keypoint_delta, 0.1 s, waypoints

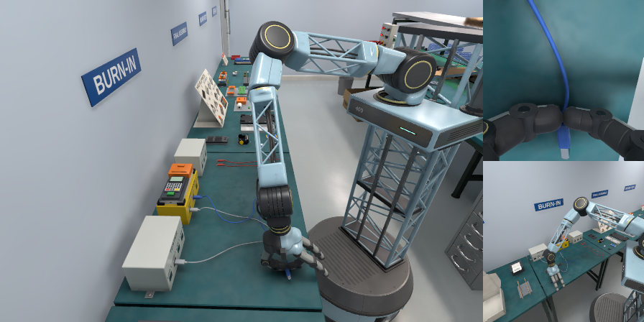R 131 748 524, 18 98 -3, 98 -18 -5, 0, tips 0 -13 158, 30 111 167, 0 9 160, -30 110 167. Base. Camera 756, -1 55 84, 100 2 0

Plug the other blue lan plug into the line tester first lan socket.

R498500495488502502488504502t500501499i500501500m500497498r500501500 B500500500
